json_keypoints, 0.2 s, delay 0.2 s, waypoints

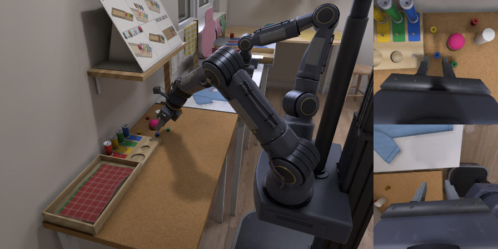R 344 -324 892, 9 0 -100, -99 -9 -9, 46. L 596 10 817, 51 -2 -86, -4 -100 0, 32. Base. Camera 104 907 1405, 33 -80 -50, -93 -37 -1
{"right": {"points": [332.8, -324.3, 1011.2, 376.1, -320.8, 894.7, 311.1, -326.6, 888.8]}, "left": {"points": [535.5, 11.7, 920.8, 595.4, -16.6, 817.4, 597.5, 35.8, 817.5]}, "base": [0.0, 0.0, 0.000]}

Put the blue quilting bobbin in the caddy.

{"right": {"points": [331.0, -324.4, 1011.5, 375.9, -320.4, 895.6, 311.0, -326.1, 888.7]}, "left": {"points": [538.4, 7.7, 913.8, 598.0, -21.2, 810.4, 600.3, 31.2, 810.4]}, "base": [0.3, 0.0, 0.000]}
